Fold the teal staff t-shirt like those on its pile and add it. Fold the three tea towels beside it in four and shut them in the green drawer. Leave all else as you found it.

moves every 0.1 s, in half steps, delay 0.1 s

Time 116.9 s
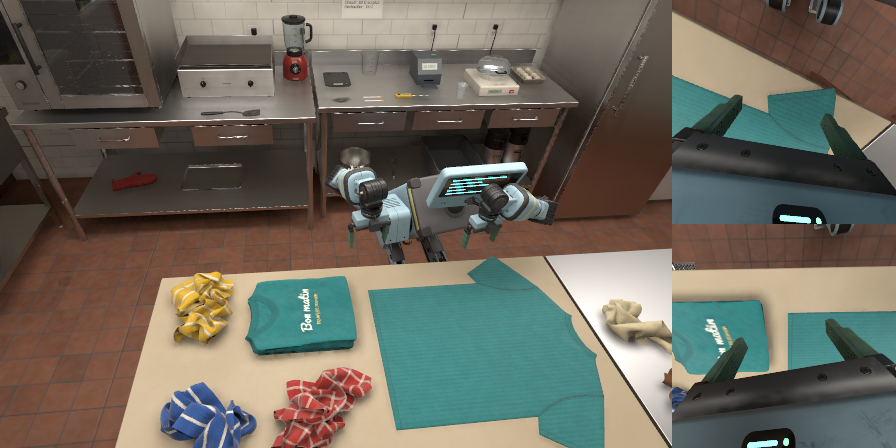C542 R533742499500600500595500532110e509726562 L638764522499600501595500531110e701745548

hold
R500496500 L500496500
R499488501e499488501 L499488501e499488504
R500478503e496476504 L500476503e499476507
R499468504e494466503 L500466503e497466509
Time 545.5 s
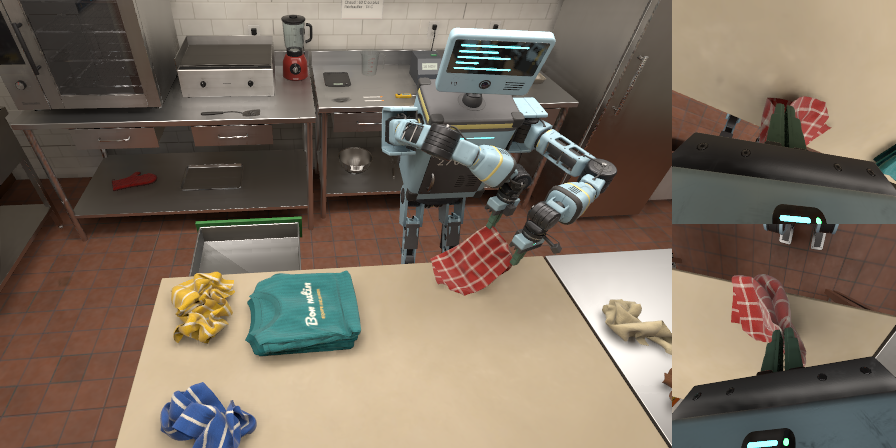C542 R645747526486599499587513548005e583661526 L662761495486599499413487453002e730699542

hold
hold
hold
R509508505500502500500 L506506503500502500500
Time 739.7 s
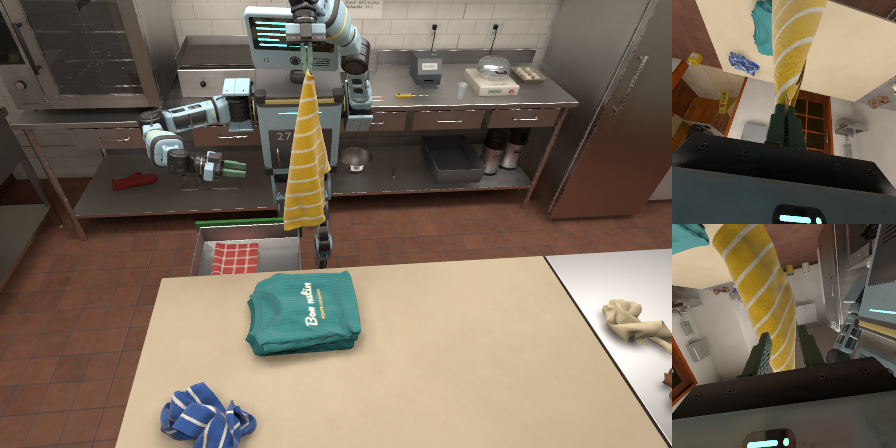C542 R427702544597521511489500599037e332694602 L483617540506582443599500511003e520626608

B498529500
B498527500
B498525500
B498523500
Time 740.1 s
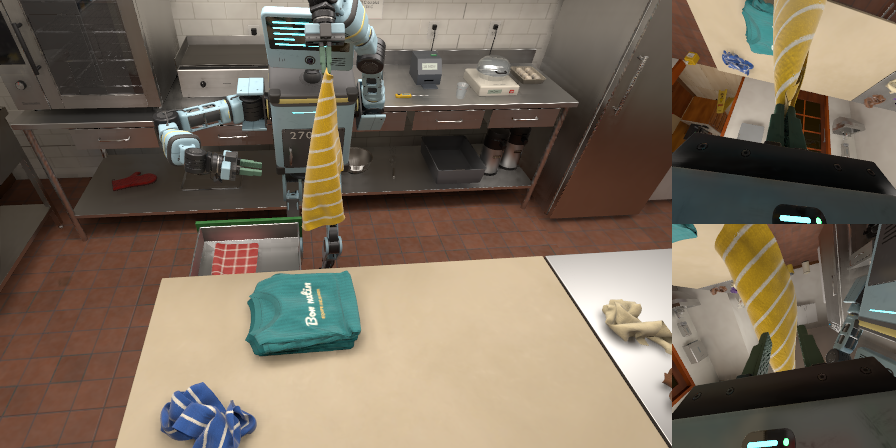C542 R440702546597521511489500599037e345694604 L497617542506582443599500511003e533626610

B498521500
B499519500
B499516500
B499514500
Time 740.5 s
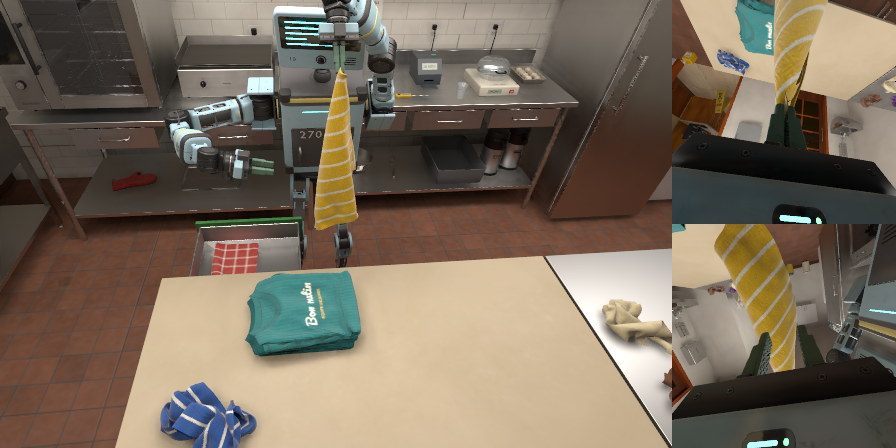C542 R449702548597521511489500599037e354694606 L506617544506582443599500511003e543626612

B499511500
B499508500
B499506500
hold
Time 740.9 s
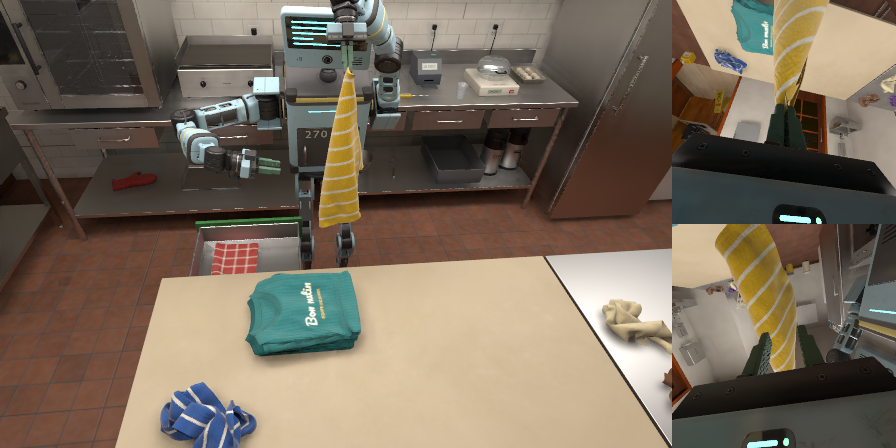C542 R454702549597521511489500599037e359694607 L511617545506582443599500511003e548626613

B501502500
B505506500
B509513500
B514520500
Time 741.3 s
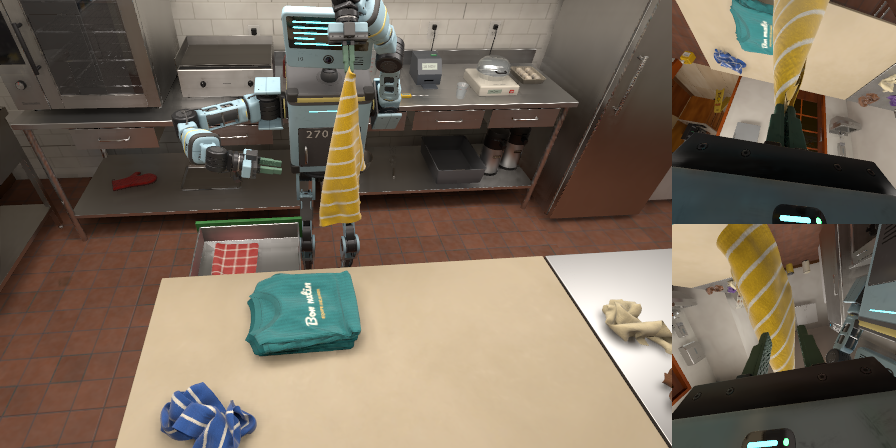C542 R455702549597520511489500599037e361694606 L512617545507582443599500511003e550626612

B518526500
B521530500
B522532500
B523533500
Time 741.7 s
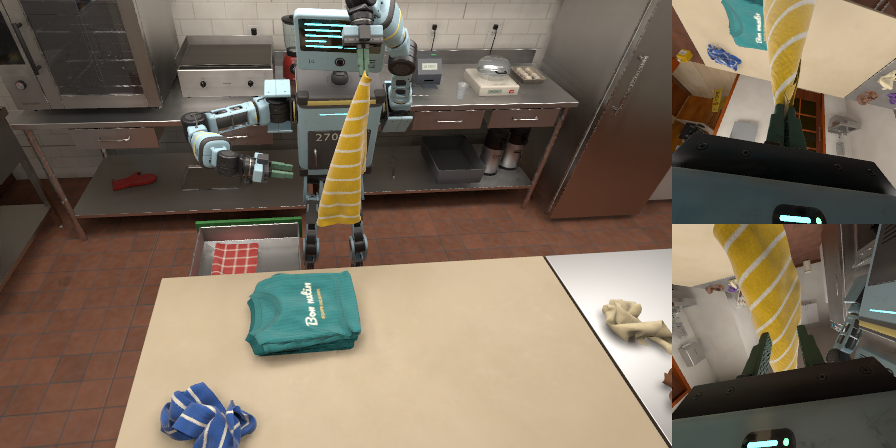C542 R467702542597521511489500599037e373694600 L524617538507582443599500511003e561626606

B522532500
B520529500
B518526500
B515521500
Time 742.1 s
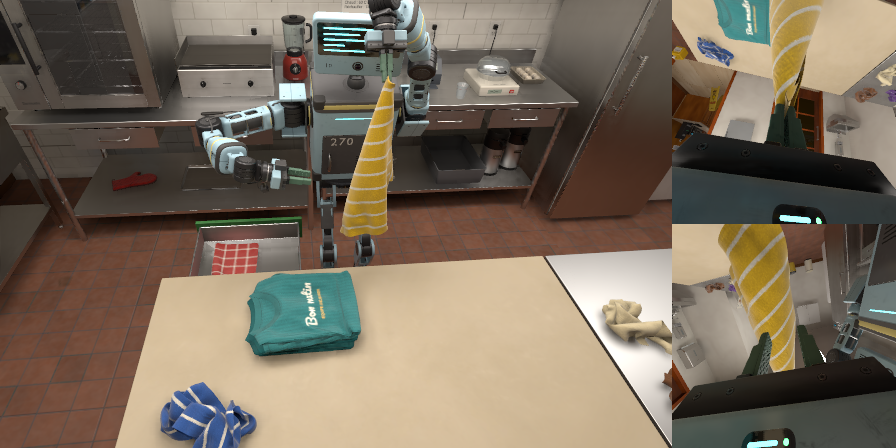C542 R483703534597521511489500599037e388694592 L540617530506582443599500511003e576626598

B510514500
B505507500
B504503500
B509503500
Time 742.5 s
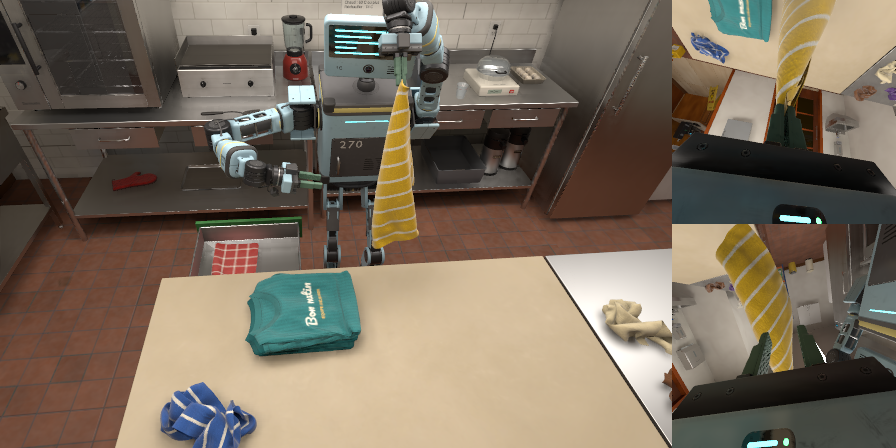C542 R490703530597521511489500599037e395694588 L547617525506582443599500511003e584626594

B518507500
B528511500
B537515500
B545518500
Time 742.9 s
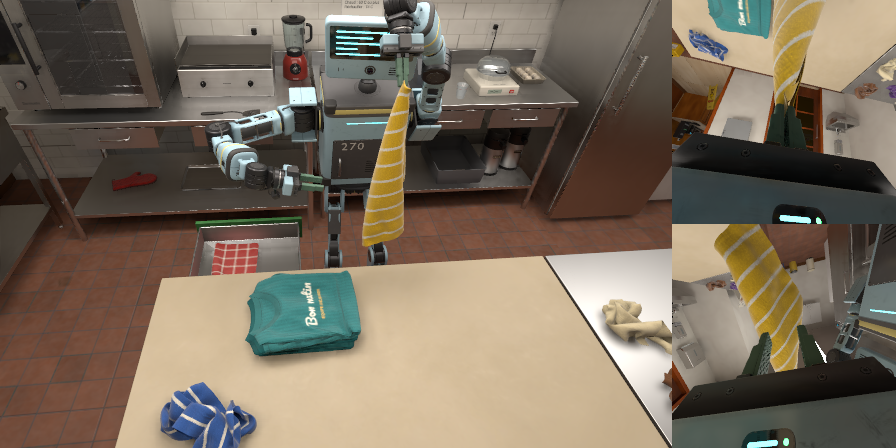C542 R493702524597520511489500599037e399694581 L549616520507582443599500511003e587626587

R501500499 B551520500
B556522500
B559523500
B560524500
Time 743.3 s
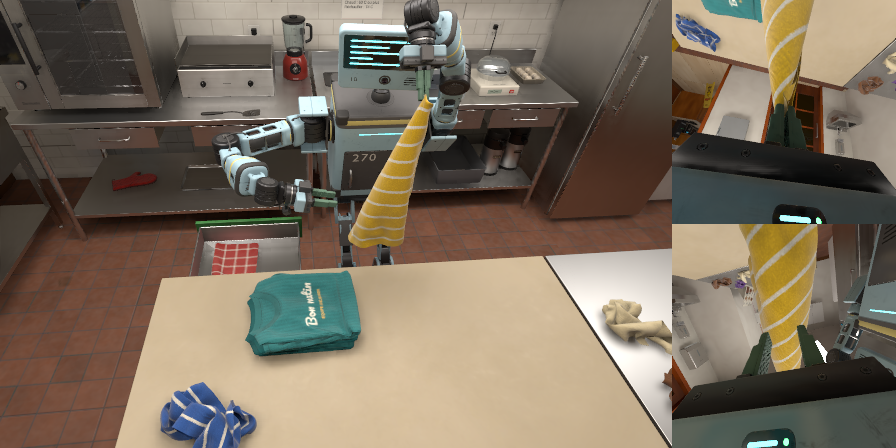C542 R504702503597520511489500599037e410694560 L561616499507582443599500511003e598626566

B561525500
B560524500
B558522500
B553521500
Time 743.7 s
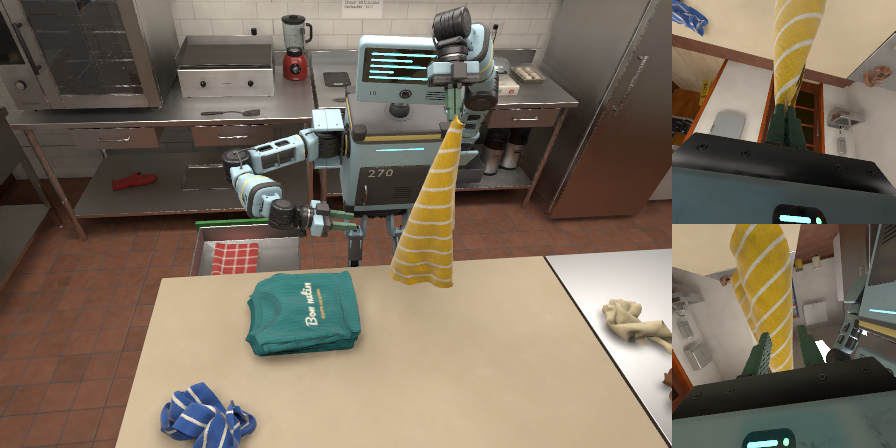C542 R518702477597521511489500599037e423694534 L575617473506582443599500511003e612626540

B547519501
B541516501
B532512500
B523509500
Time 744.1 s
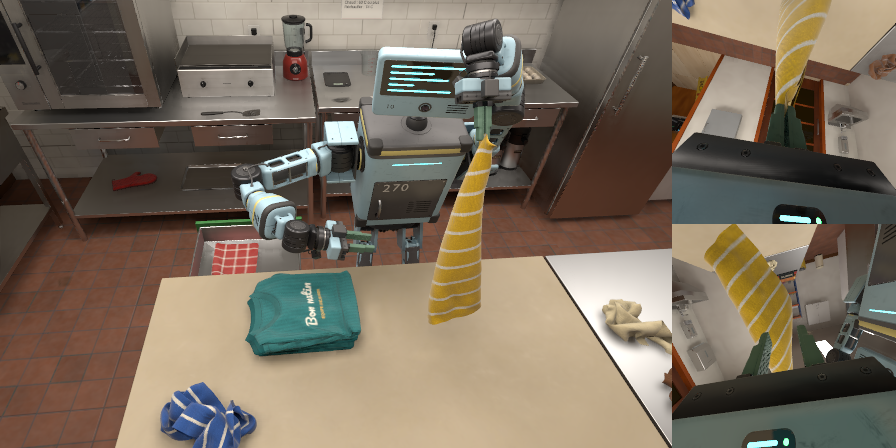C542 R529703455597521512488499599037e434694513 L586617451506582443599500511003e623626520

B514506500
hold
hold
hold
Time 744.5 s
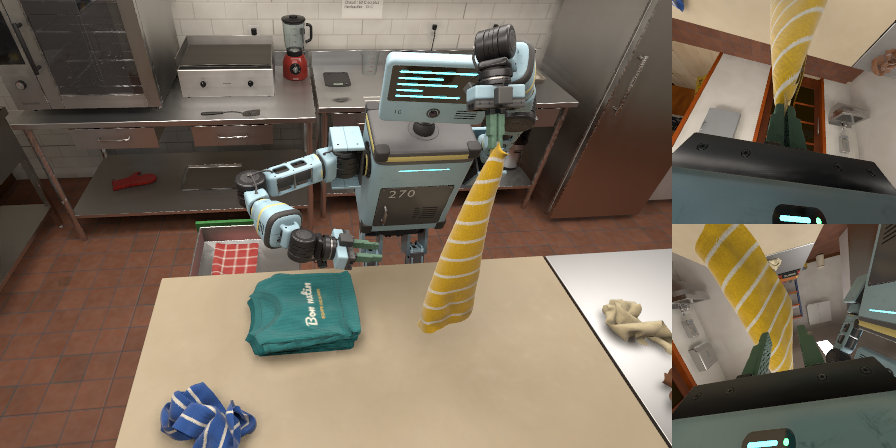C542 R533703449597521511488499599037e438694507 L590617444506582443599500511003e626626513

hold
hold
hold
hold
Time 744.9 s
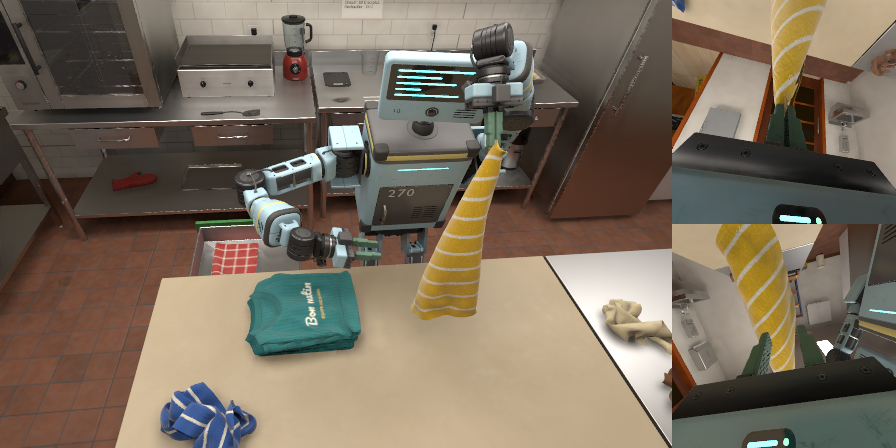C542 R532703450597520511488500599037e438694507 L589617446507582443599500511003e626626513

hold
hold
hold
hold
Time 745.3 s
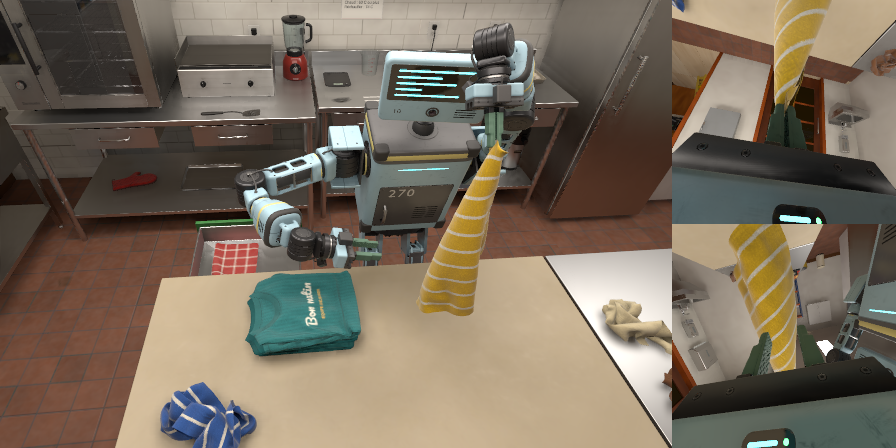C542 R532702450597520511488500599037e438694507 L589617446507582443599500511003e626626513

hold
hold
hold
hold
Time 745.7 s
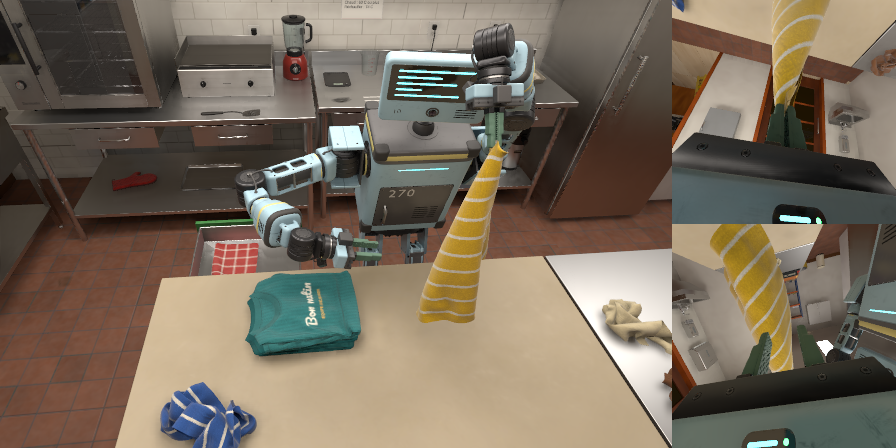C542 R532702449597521511488500599037e438694507 L589617445507582443599500511003e626626513

hold
hold
hold
hold
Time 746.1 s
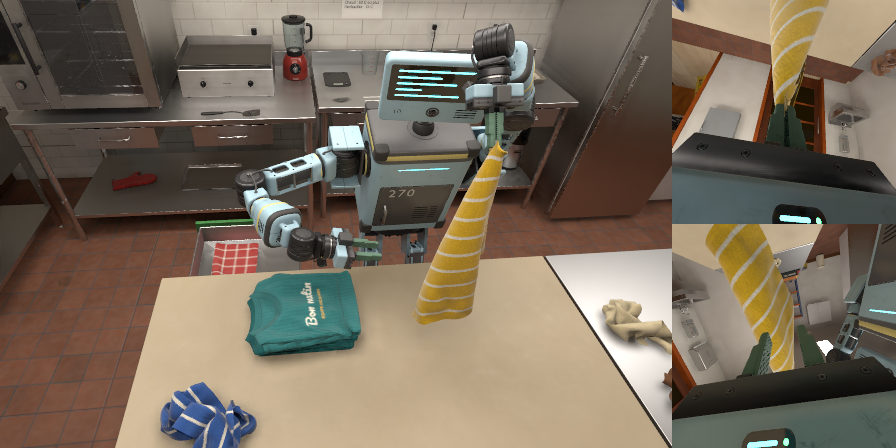C542 R532702449597521511488500599037e438694507 L589617445507582443599500511003e626626513

hold
hold
hold
hold
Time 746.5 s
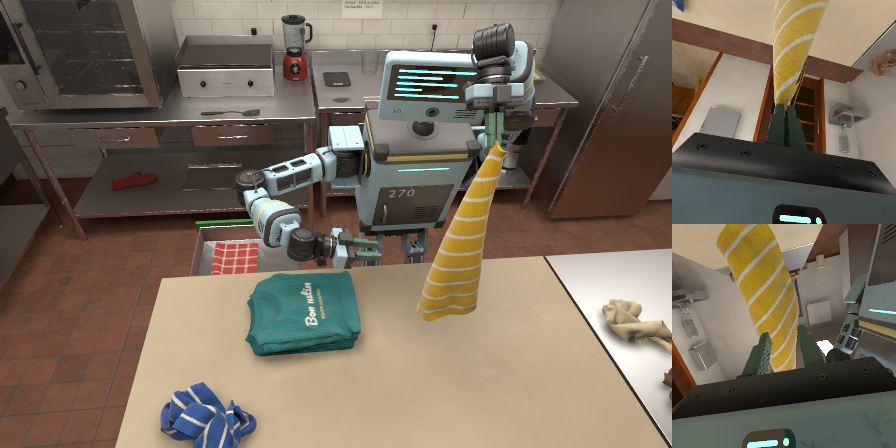C542 R532702449597521511488500599037e438694507 L589617445507582443599500511003e626626513

hold
hold
hold
hold
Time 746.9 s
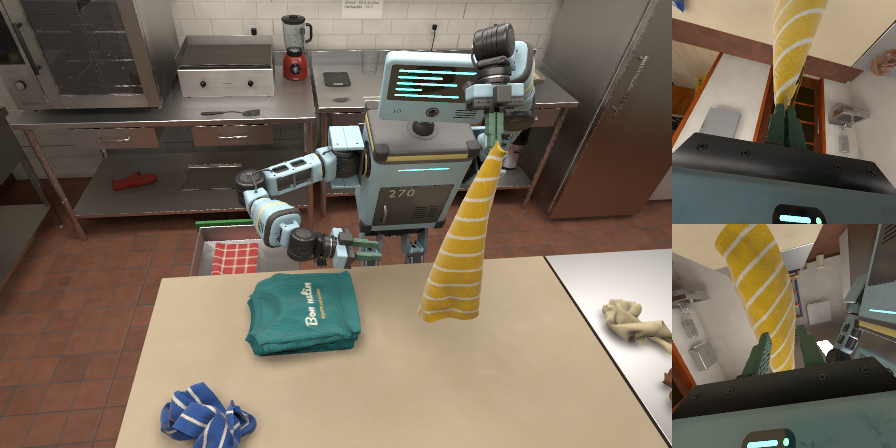C542 R532702449597521511488500599037e438694507 L589617445507582443599500511003e626626513

hold
hold
hold
hold
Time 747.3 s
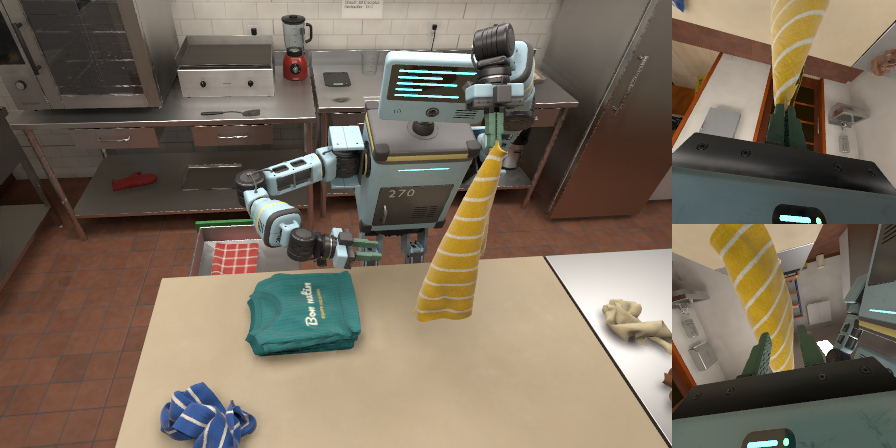C542 R532702449597521511488500599037e438694507 L589617445507582443599500511003e626626513

hold
hold
hold
hold
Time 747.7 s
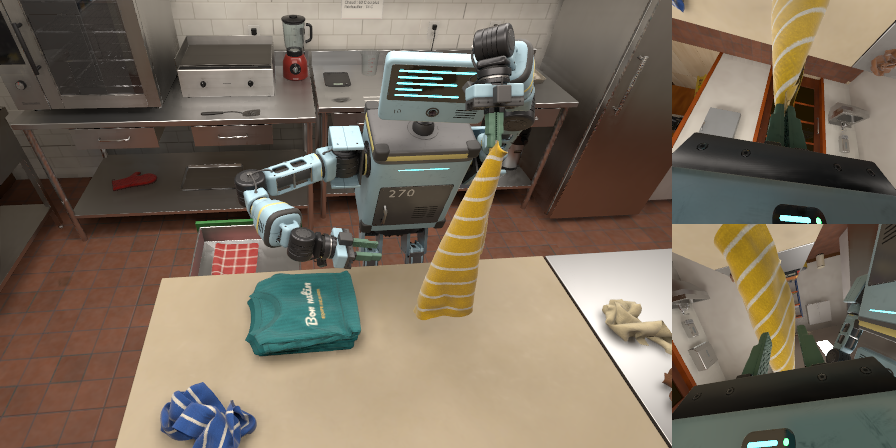C542 R532702449597521511488500599037e438694507 L589617445507582443599500511003e626626513

hold
hold
hold
hold
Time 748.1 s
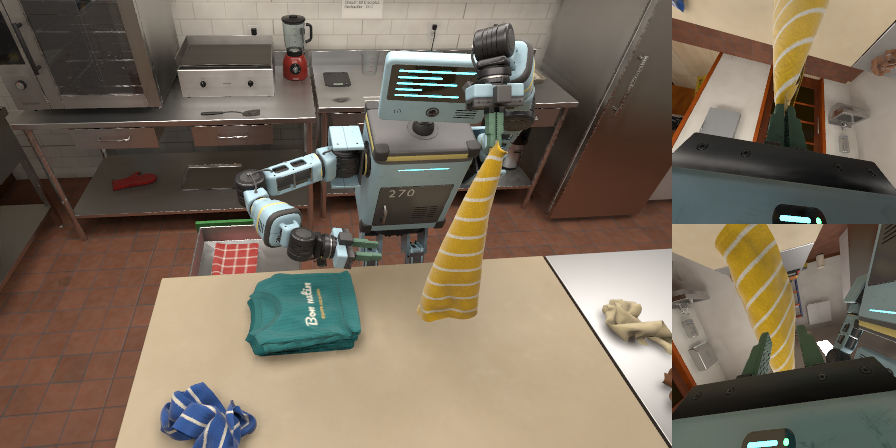C542 R532702449597521511488500599037e438694507 L589617445507582443599500511003e626626513

hold
hold
hold
hold
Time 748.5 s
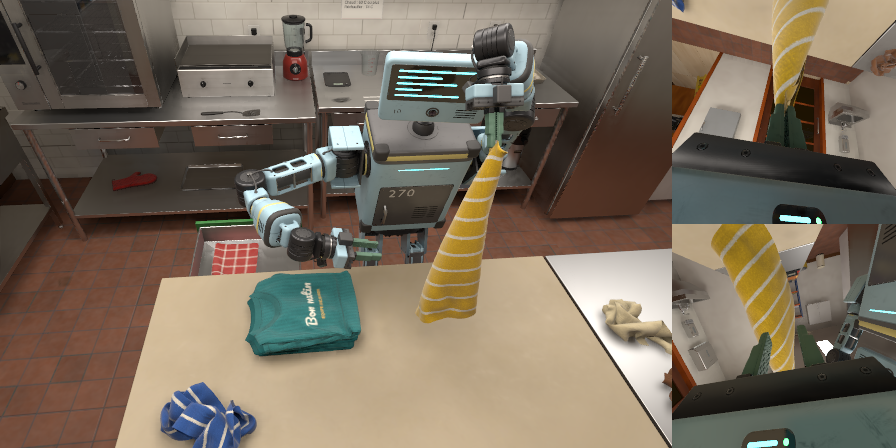C542 R532702449597521511488500599037e438694507 L589617445507582443599500511003e626626513

hold
hold
hold
hold
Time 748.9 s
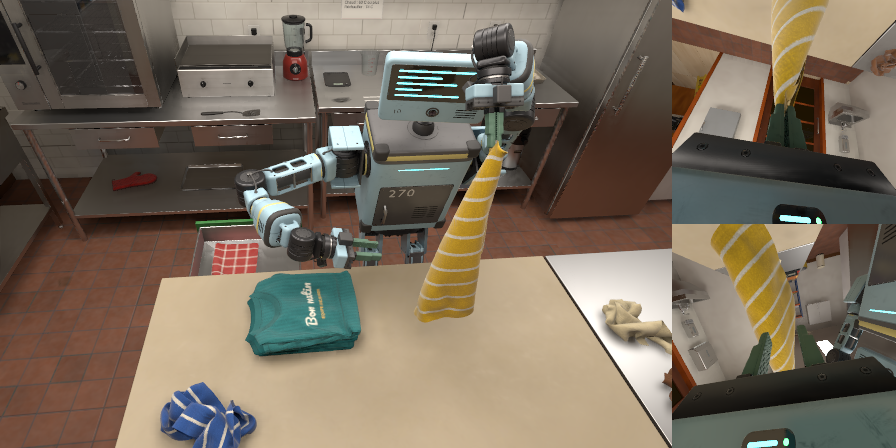C542 R532702449597521511488500599037e438694507 L589617445507582443599500511003e626626513

hold
hold
hold
hold
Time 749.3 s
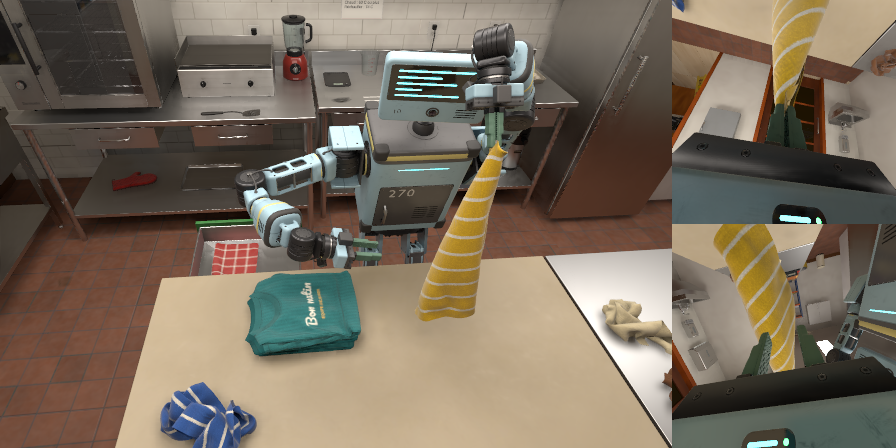C542 R532702449597521511488500599037e438694507 L589617445507582443599500511003e626626513

hold
hold
hold
hold
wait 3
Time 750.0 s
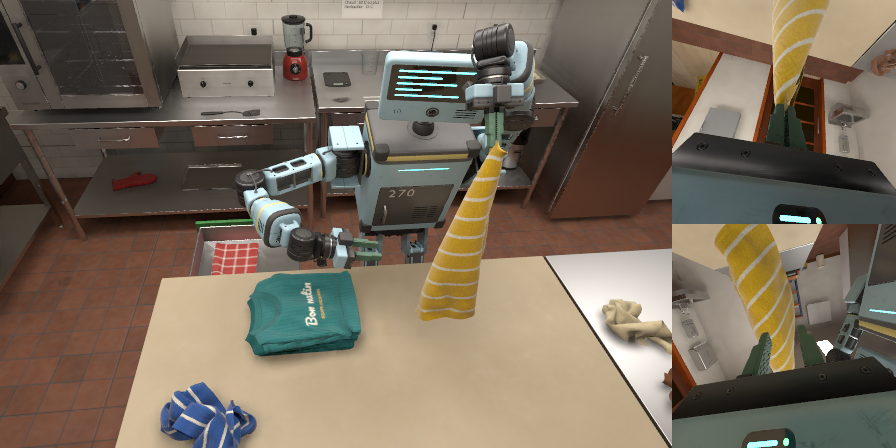C542 R532702449597521511488500599037e438694507 L589617445507582443599500511003e626626513

hold
hold
hold
hold
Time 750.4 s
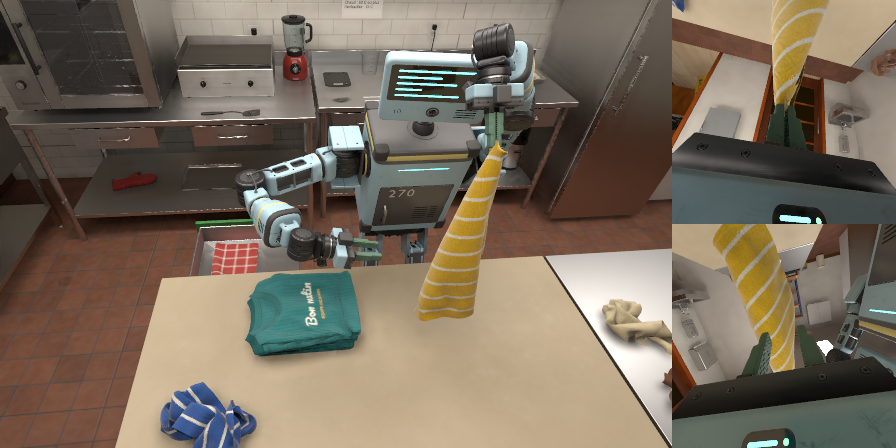C542 R532702449597521511488500599037e438694507 L589617445507582443599500511003e626626513

hold
hold
hold
hold
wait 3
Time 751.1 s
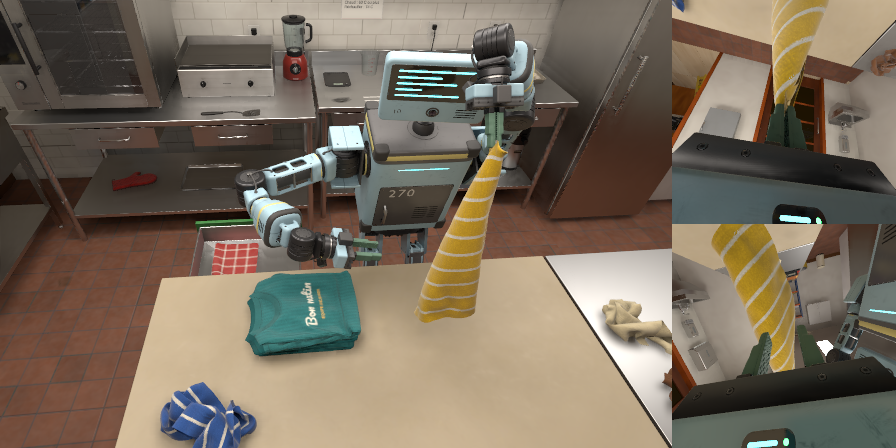C542 R532702449597521511488500599037e438694507 L589617445507582443599500511003e626626513

hold
hold
hold
hold
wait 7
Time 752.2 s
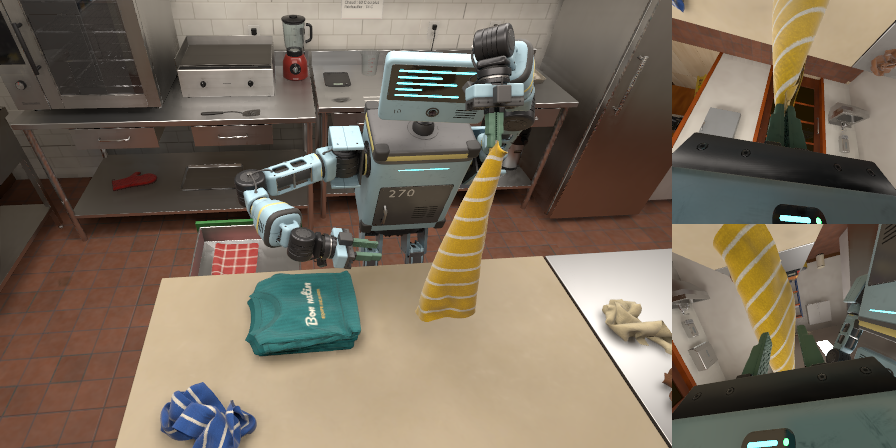C542 R532702449597521511488500599037e438694507 L589617445507582443599500511003e626626513

hold
hold
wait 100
L500500500500496503500
L500502500500490506500
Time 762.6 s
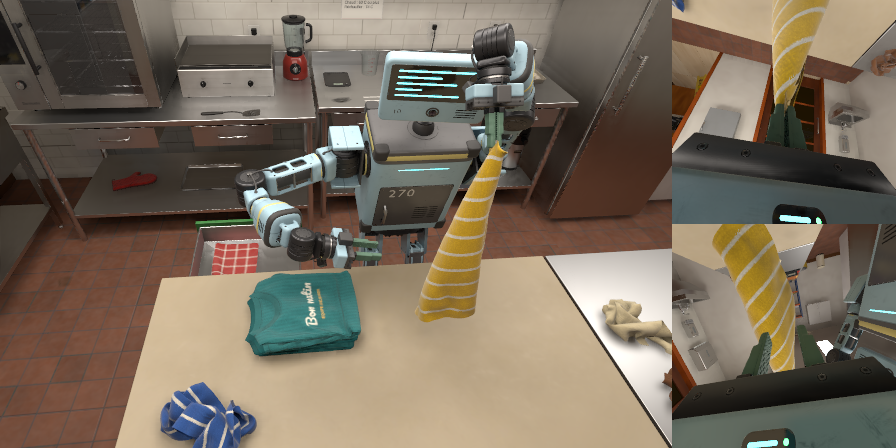C542 R532702449597521511488500599037e438694507 L589617445507582443599500512003e626626513

L501504499499484510500
L501506499499480513500
L504506498499480513500
L504506498499480513500
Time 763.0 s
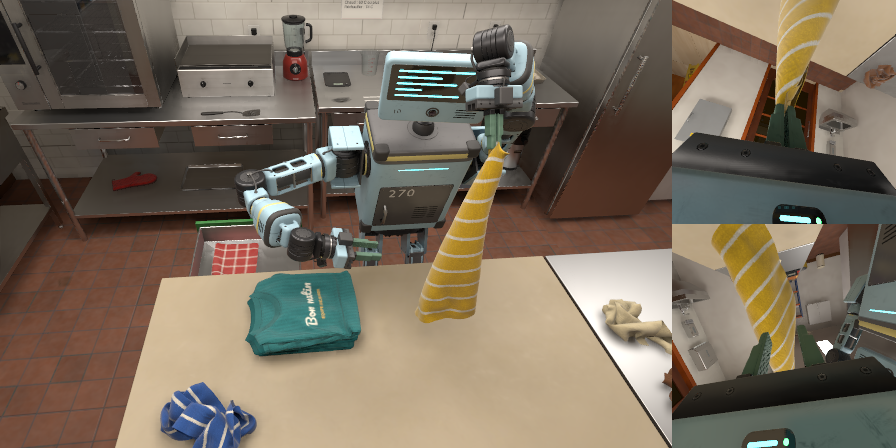C542 R532702449597521511488500599037e438694507 L589618445507582444597508524003e626626513

L501506499500478514500
L501506499500478514500
L501504499499478513500
L501504499499480513500
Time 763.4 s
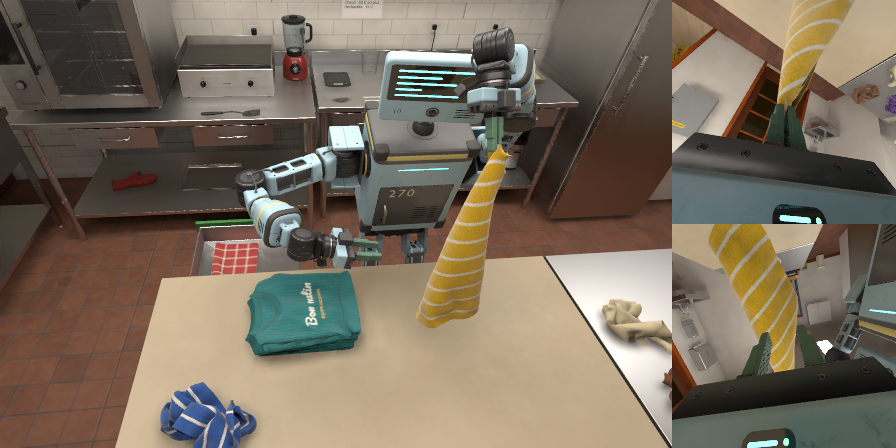C542 R532702449597521511488500599037e438694507 L590619445508583445590517539003e627626512

L501506499499480513500
L501506499500478514500
L501506499500478514500
L501506499499480513500
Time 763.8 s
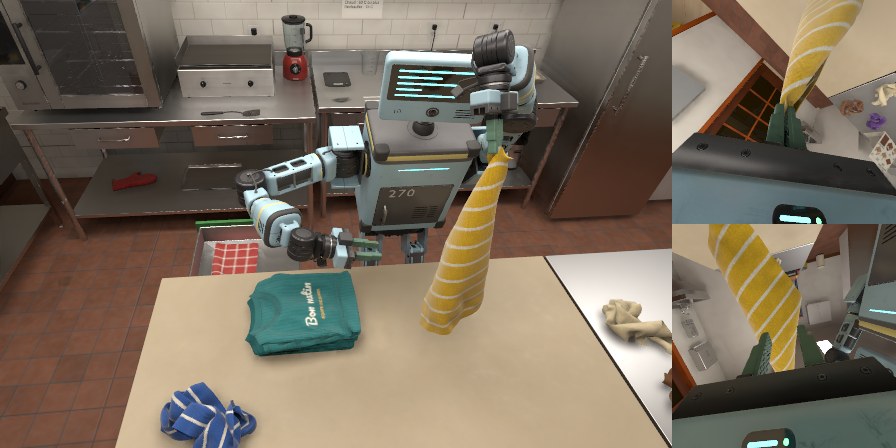C542 R533702449597521511488500599037e438694507 L590620445508584446580526554003e627627512

L503504500499480513500
L503504500499478513500
L501506499499478513500
L501506499499480513500
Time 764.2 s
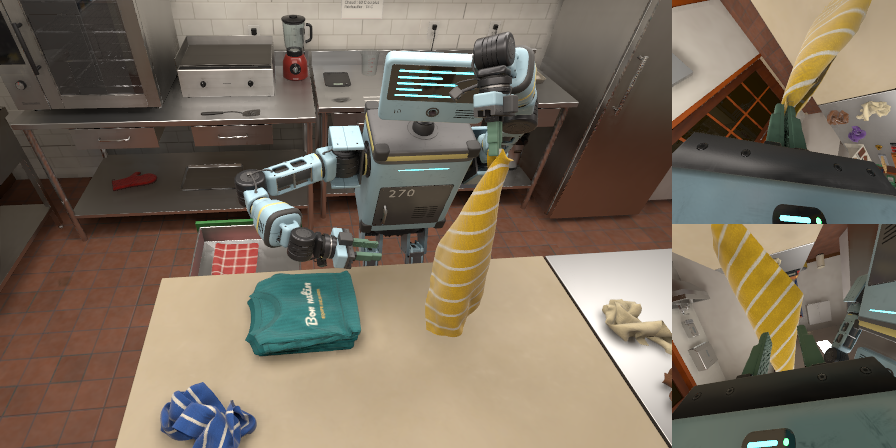C542 R533702449597521511488500599037e438694507 L591622444509585447567534566003e628627511

L501504499500480514500
L501504499500480514500
L500506500499478513500
L500506500499478513500
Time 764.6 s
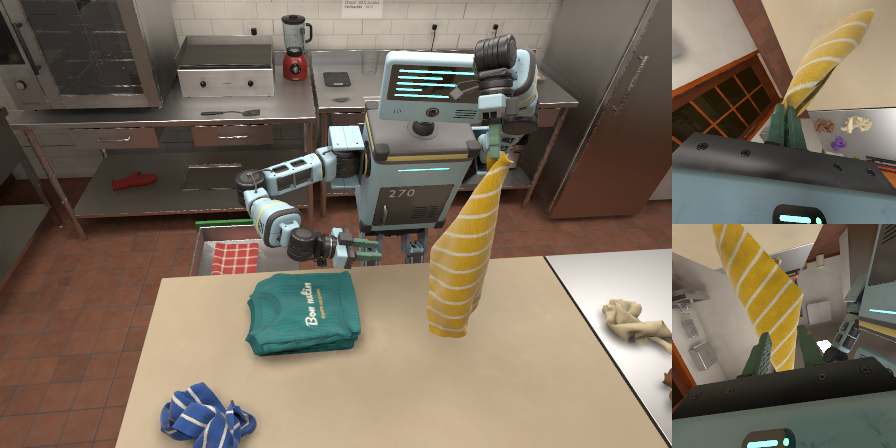C542 R532702449597521511488500599037e438694507 L591623444508585449552540575003e628628511

L501506499499480513500
L501506499499480513500
L503506500500478514500
L501506499500478514500
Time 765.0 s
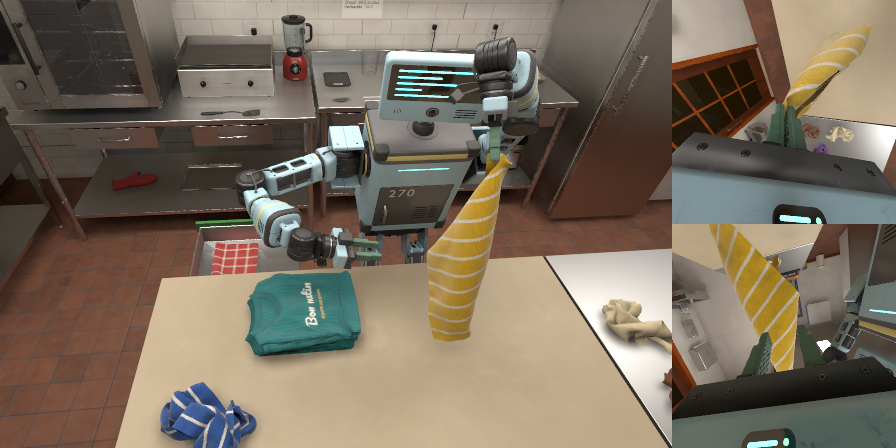C542 R532702449597521511488500599037e438694507 L591624444508586450535545582003e629628510

L501506499499480513500
L501504499499480513500
L501504499499478513500
L500506500499478513500
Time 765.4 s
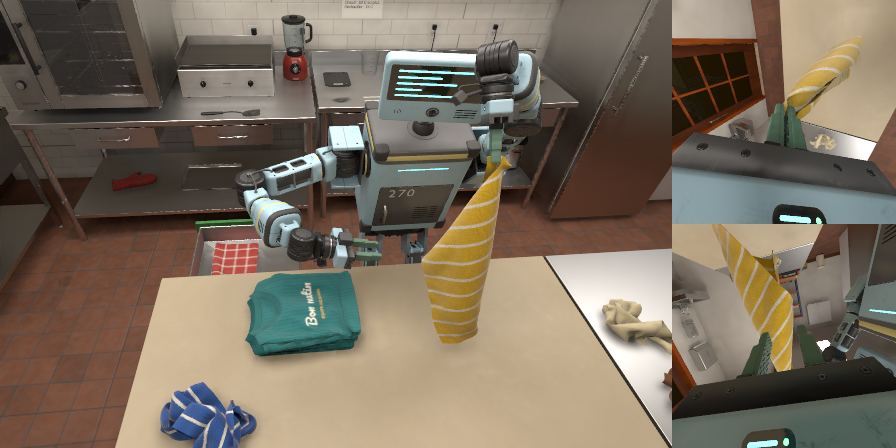C542 R532702449597521511488500599037e438694507 L592625444508587451516548586003e630628509

L501506499499480513500
L501504499500480514500
L501504499500478514500
L501506499499478513500
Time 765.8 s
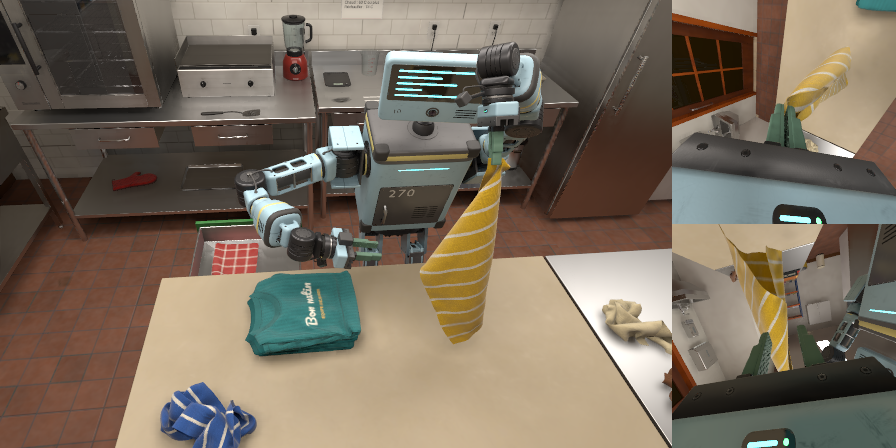C542 R533702449597521511488500599037e438694507 L592627443507587452497548588003e631629509

L501506499499480513500
L501506499499480513500
L500506500500480514500
L500504500500480514500
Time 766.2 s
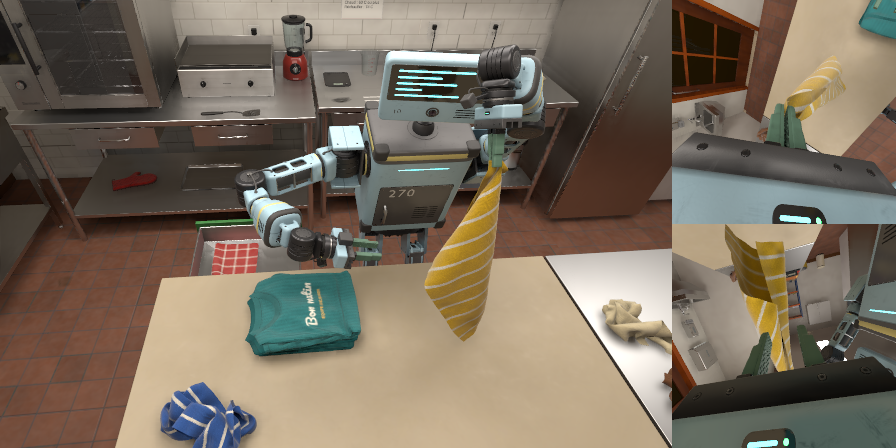C542 R532702449597521511488500599037e438694507 L592628443506588452478548585003e633629508

L501502499499484510500
L501502499500488506500
L500502500500492503500
hold
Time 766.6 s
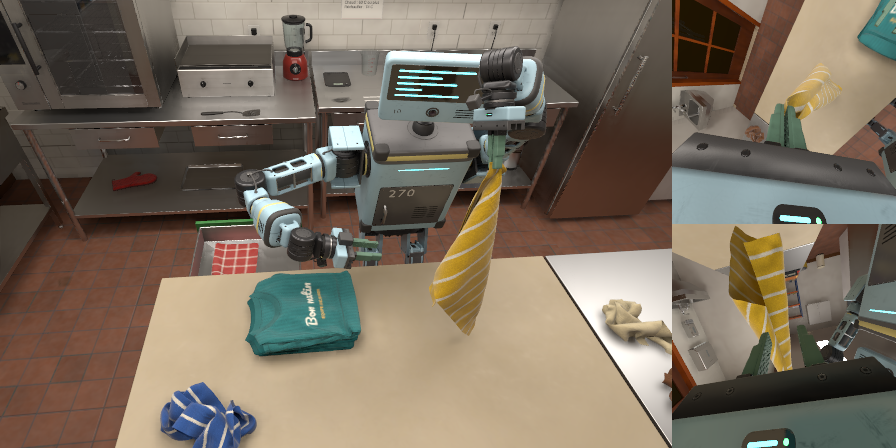C542 R533702449597521511488500599037e438694507 L592629443505588453466545582003e633630508

hold
hold
hold
hold
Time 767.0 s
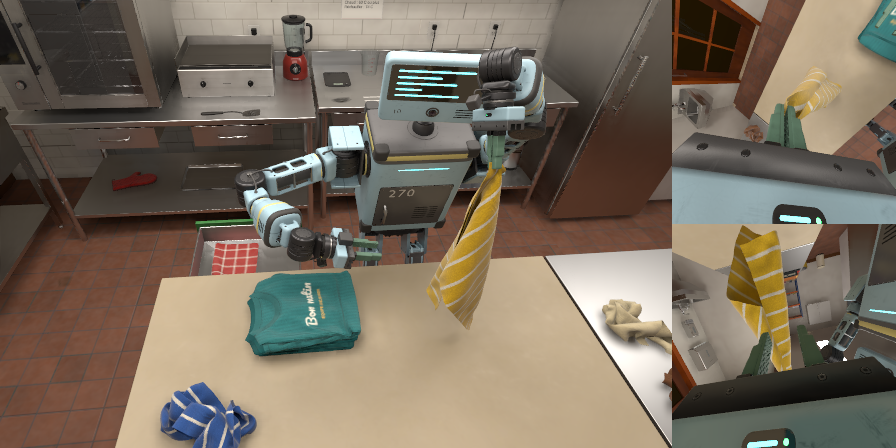C542 R532702449597521511488500599037e438694507 L592629443505588453465546582003e633630508

L501498501
hold
hold
hold
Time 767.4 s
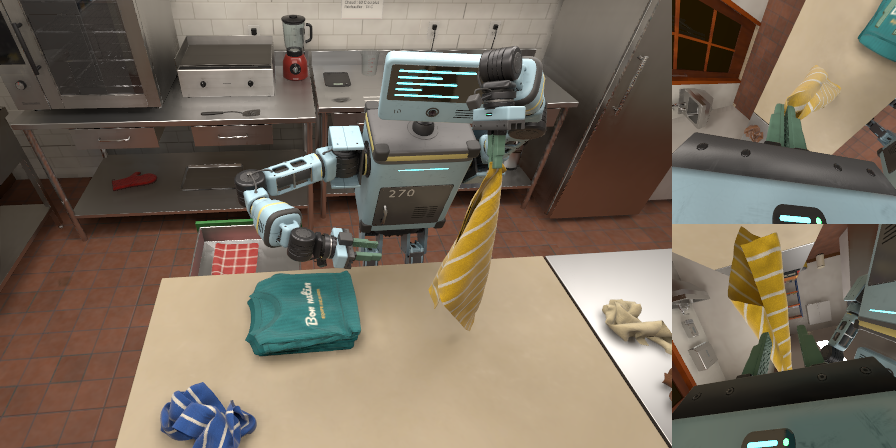C542 R532702449597521511488500599037e438694507 L592629443505588453465546582003e633630508

hold
hold
hold
hold
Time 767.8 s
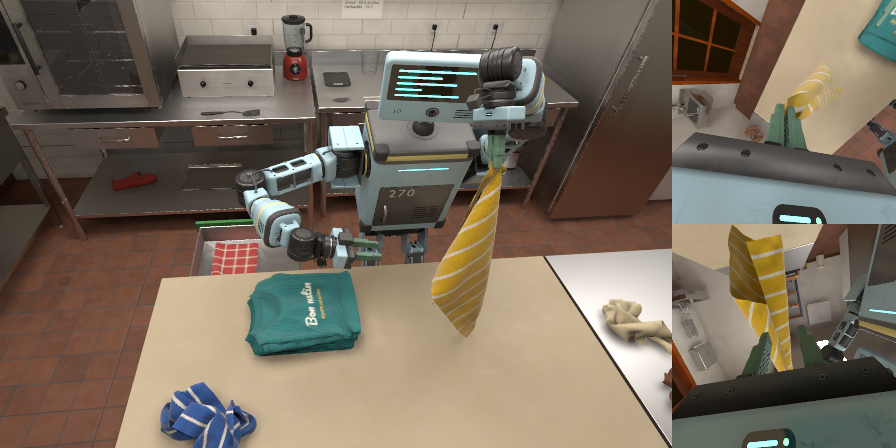C542 R532702449597521511488500599037e438694507 L592629443505588453465546582003e633630508

hold
hold
hold
hold
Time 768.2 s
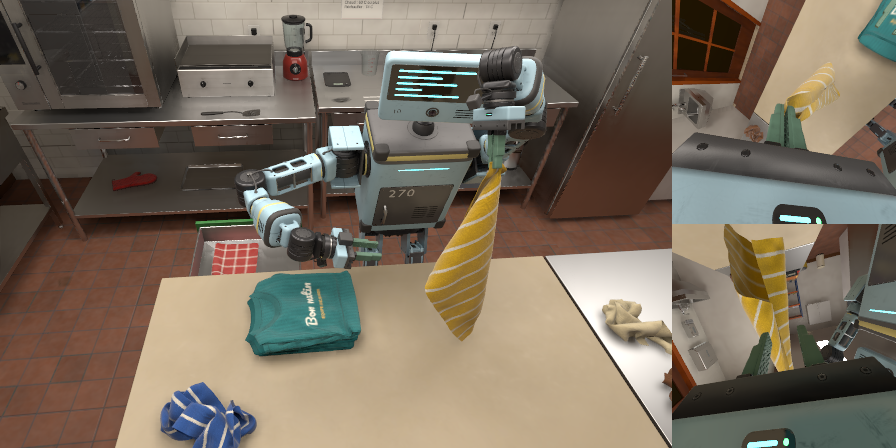C542 R532702449597521511488500599037e438694507 L592629443505588453465546582003e633630508

hold
hold
hold
hold
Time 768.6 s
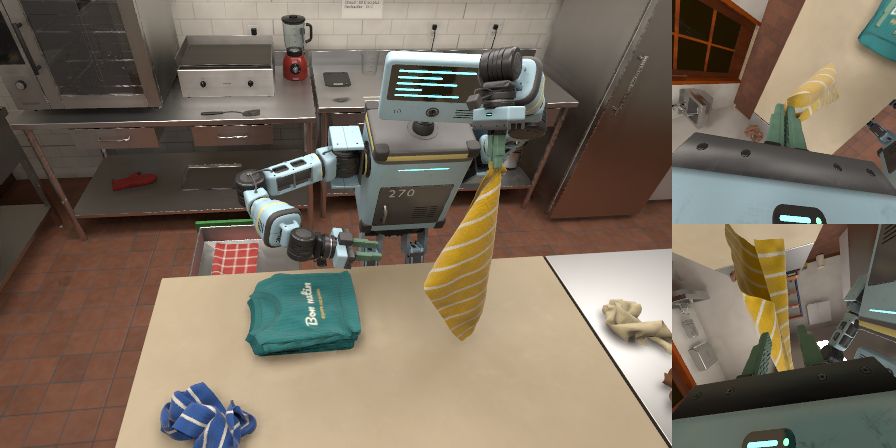C542 R532702449597521511488500599037e438694507 L592629443505588453465546582003e633630508

hold
hold
hold
hold
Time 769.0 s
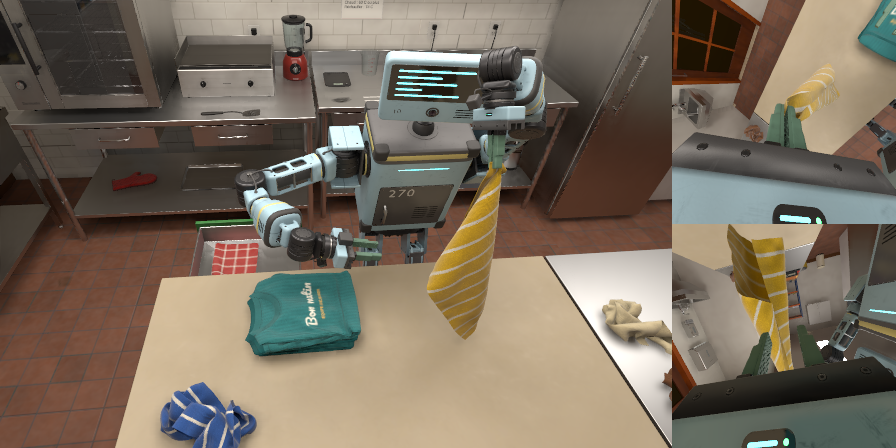C542 R532702449597521511488500599037e438694507 L592629443505588453465546582003e633630508

hold
hold
hold
hold
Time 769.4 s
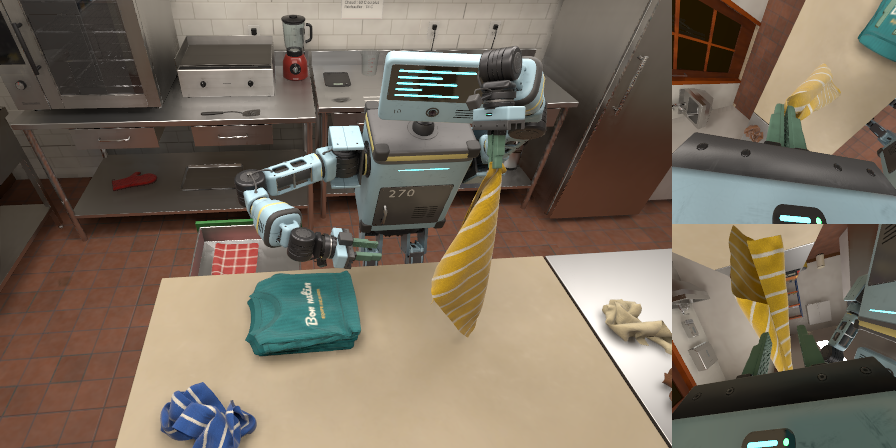C542 R532702449597521511488500599037e438694507 L592629443505588453465546582003e633630508

hold
hold
hold
hold
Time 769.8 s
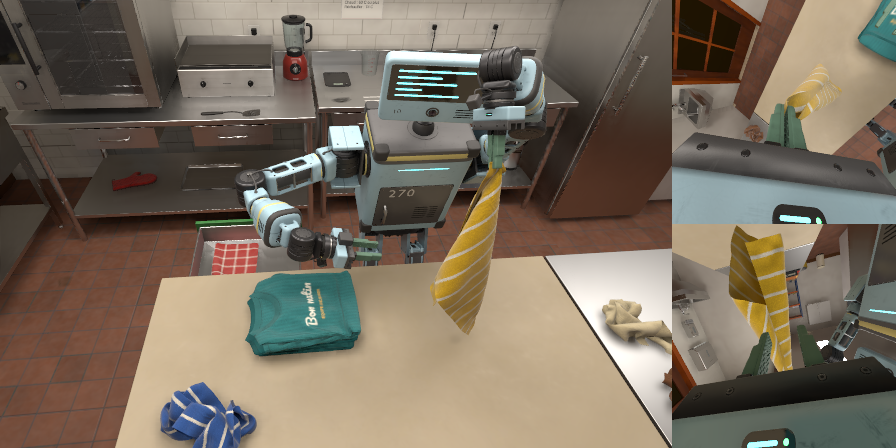C542 R532702449597521511488500599037e438694507 L592629443505588453465546582003e633630508

hold
hold
hold
hold
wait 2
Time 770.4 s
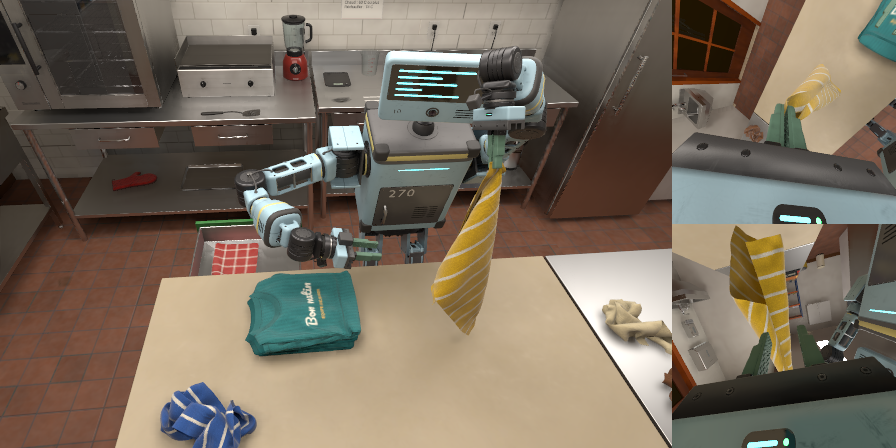C542 R532702449597521511488500599037e438694507 L592629443505588453465546582003e633630508

hold
hold
hold
hold
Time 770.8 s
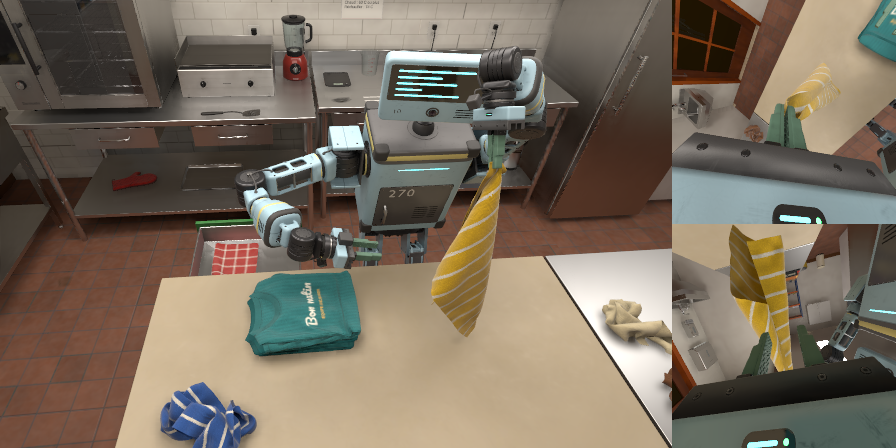C542 R532702449597521511488500599037e438694507 L592629443505588453465546582003e633630508

hold
hold
hold
hold
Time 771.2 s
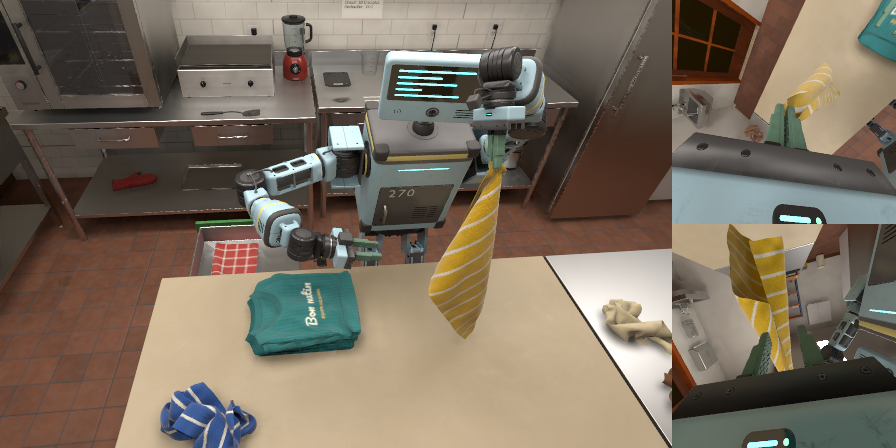C542 R532702449597521511488500599037e438694507 L592629443505588453465546582003e633630508

hold
hold
hold
hold
